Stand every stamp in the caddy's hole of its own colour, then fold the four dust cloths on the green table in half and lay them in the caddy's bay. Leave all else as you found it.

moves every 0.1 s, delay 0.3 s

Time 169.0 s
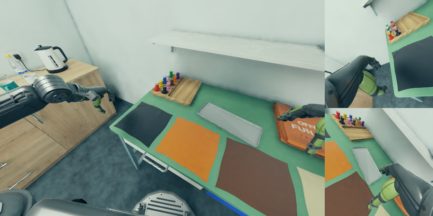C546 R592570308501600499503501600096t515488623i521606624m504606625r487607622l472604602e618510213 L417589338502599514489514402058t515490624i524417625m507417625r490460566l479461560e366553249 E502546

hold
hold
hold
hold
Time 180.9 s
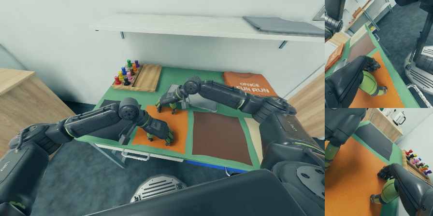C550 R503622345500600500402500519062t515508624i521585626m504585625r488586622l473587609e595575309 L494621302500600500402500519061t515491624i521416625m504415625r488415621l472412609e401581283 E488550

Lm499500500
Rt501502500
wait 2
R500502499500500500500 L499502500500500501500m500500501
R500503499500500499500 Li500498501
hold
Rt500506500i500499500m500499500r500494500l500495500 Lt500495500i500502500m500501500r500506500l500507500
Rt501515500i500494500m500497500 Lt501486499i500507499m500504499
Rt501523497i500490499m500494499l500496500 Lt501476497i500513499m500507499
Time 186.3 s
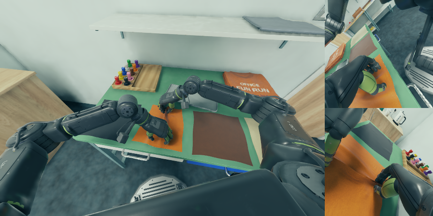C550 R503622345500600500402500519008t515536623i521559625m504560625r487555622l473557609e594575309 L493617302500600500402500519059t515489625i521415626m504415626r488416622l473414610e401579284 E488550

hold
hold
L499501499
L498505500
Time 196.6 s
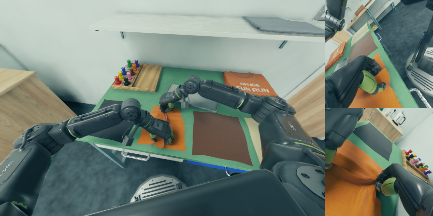C550 R503622346500600501402500519000t518546622i520559626m503550624r487549622l472551609e594575309 L496621302501600500401501514035t515480624i521427625m504432625r488432621l472432609e403582283 E488550

Lt500494500m500505500r500505500l500505500
Lm500506500r500505500l500505500
Lt501493500m500506500r500505500l500505500
Lt501493500i500499500m500506500r500505500l500505500
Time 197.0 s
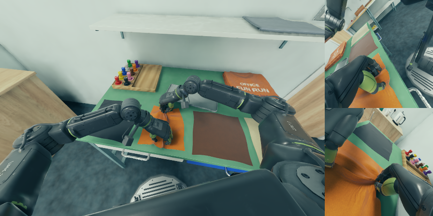C550 R503622346500600501402500519000t518546622i520559626m503550624r487549622l472551609e594575309 L496621302501600500401501514031t514478625i521428626m504437626r488439621l472438609e403582283 E488550

L499502499t501493500m500500499r500505500l500505500
Lt500492499m500499499r500505500l500505500
Lt500491499r500505500l500505500
L500503499t501486496i500506499m500505499r500494500l501492500
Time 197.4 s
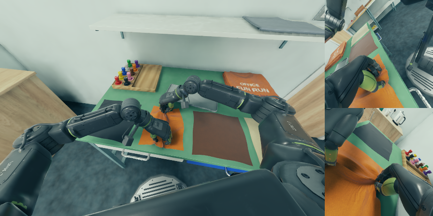C550 R503622346500600501402500519000t518546622i520559626m503550624r487549622l472551609e594575309 L496621302500600500401500514024t515474625i521428626m504441626r488445622l472445609e403582284 E488550

Lt503474491i500514497m500509498
Lt505466483i499521494m501512495r500494500
Ri500476490 Lt504474486i499518495m501510496r500499500l500499500
Lt503479489m501510496r500502500l500502500
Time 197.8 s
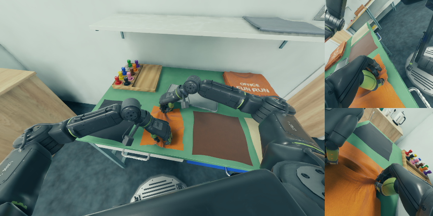C550 R503622346500600501402500519000t518546622i520559626m503550624r487549622l472551609e594575309 L496621302500600500401500514006t516459622i521432625m504443625r488443622l473441609e403582284 E488550

L498502499i500513496
Rt501529484 Lt503479488i500514495m500511495r500502500l500502500
Lt503479488m500512496r500502500
Rm501493496 Li499515495l500501500
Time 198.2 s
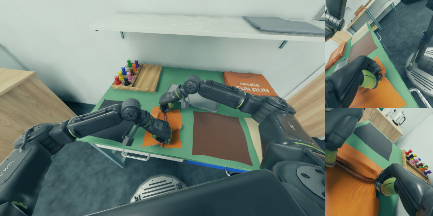C550 R503621346500600501402500519000t519546622i521559626m503550624r487549622l472551609e594575309 L496621302501600500401501515000t517452620i521437624m504444625r488443622l473441609e403582283 E488550

L498503499t503478488l500501500
Rr500499500 Lm501511495r500501500l500501500
Rl500499500 Li500516494m501512495r500501500l500502500
L498503499t503477487r500501500
R499501498 L498501499
R499499498 L498498499r500501500
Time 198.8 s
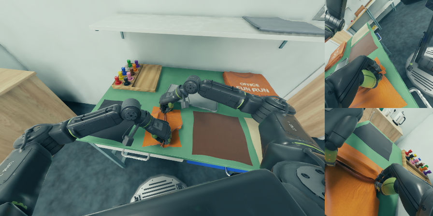C550 R503621346500600501402500519000t519546622i521559626m503550624r487548622l472551609e594575309 L496621302501600500401501515000t517452620i521437624m503446625r488445622l472443609e403583283 E488550

R499495498i499475489 L498495498i498517494
R499491498 L499491498t502477487l500501500
R500489499 L499489498m502509496
R500488499 L500488498i499518494r500501500
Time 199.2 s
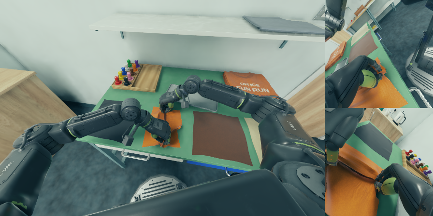C550 R503621345500600500402500519000t519547622i521560626m503550624r487548622l472550609e594575309 L496620301500600500401500514000t517451620i522437624m502449624r488447622l472444609e403582283 E488550

R500488499 L500488498t503477486m503510495
R499489499 L500489499i500519493l500501500
R499491500 L499491499m502511495r500501500
R499492500 L499492498t501476486i499519493
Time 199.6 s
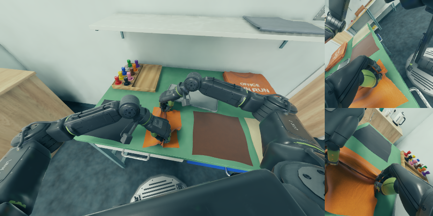C550 R503616345500600500402500519000t519547622i520560626m503550624r487548622l472550609e594573309 L496616301500600500401500514000t517451620i521437625m503448625r488447622l472445609e403580284 E488550

R500493500 L499494498m499512494
R500495500 L500496498
L500497498
Ll500501500
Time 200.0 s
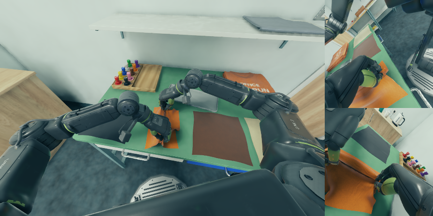C550 R503613345500600500402500519000t519547622i520560626m503550624r487548622l472550609e594572310 L496612301500600500401500514000t519451620i522437625m505448626r488448622l472446609e403578285 E488550

Lt501475485r500501500
R499498499 Lm502511494
hold
hold
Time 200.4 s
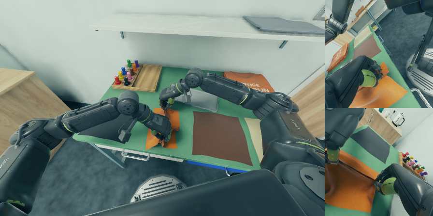C550 R503613345500600500402500519000t519547622i520560626m503550624r487548622l472550609e594572310 L496612301500600500401500514000t519450620i522437625m503450625r488448622l472447609e403578285 E488550

hold
hold
hold
hold
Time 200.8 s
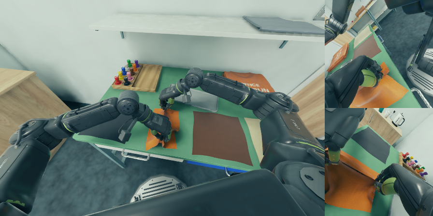C550 R503613345500600500402500519000t519547622i520560626m503550624r487548622l472550609e594572310 L496612301500600500401500514000t520451621i522437625m507449626r488449622l472447609e403578285 E488550

R500497500501501502500 L499498498500499499500
R500495500501502503500 L499495498500498498500
R501492499502503504500 L498492498500498496500
R501490499503503506500 L498490498500497495500
R501488499503504507500 L498489498500497494500
R501487498503505508500 L498488499499496494500
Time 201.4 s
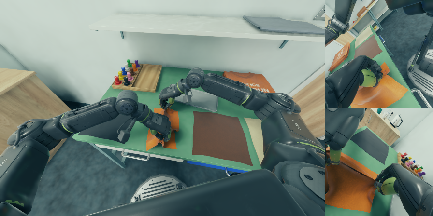C550 R503611345496600501402496521000t519547622i520560626m503550624r487548622l472550609e596572309 L496610301503600500401503513000t520451621i522437625m507449626r488449622l472447609e402578284 E488550

R501486498503505509500 L497487499499496494500
R501486498503505509500 L497487498500496493500i498520492
R501487498503505509500 L498486499500496493500
R502487498503505509500 L498486499499496493500
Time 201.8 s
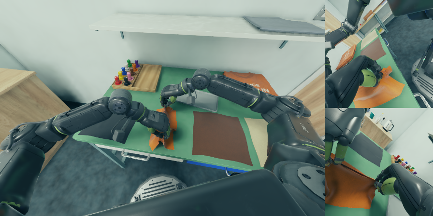C550 R503606345485599506405484527000t519547622i520560626m503550624r487548622l472550609e601572305 L496605302512599500401512507000t520450621i522437625m507449626r488449622l472447609e398579282 E488550

R501487498503505509500 L498487499499496493500
R501487498503505508500 L497488498500496494500
R501487498502505508500 L497487499500497494500
R500487498502504508500 L498488499499497494500
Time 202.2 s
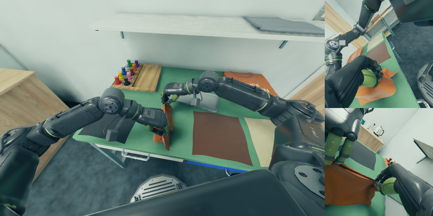C550 R503600345472595512410470533000t519547622i520560626m503550624r487548622l472550609e606571300 L495600302522598501402522501000t520450621i523437625m507449626r488449622l472447609e395580278 E488550

R501490498502504507500 L499490499499497494500
R500491498502503505500 L499492498500498496500
R500493498502502504500 L499493499500498497500
R500495499501502503500 L498495499500498498500
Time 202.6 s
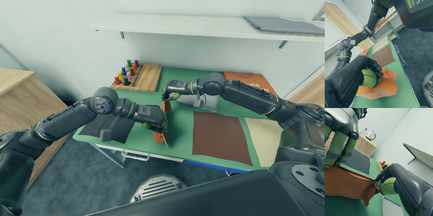C550 R503595344463591517417459538000t519547622i520560626m503550624r487548622l472550609e610571296 L495595302530595501405531497000t520450621i523437625m507448626r488449622l472447609e392580276 E488550

L499497499
L499498499500500499500
hold
hold
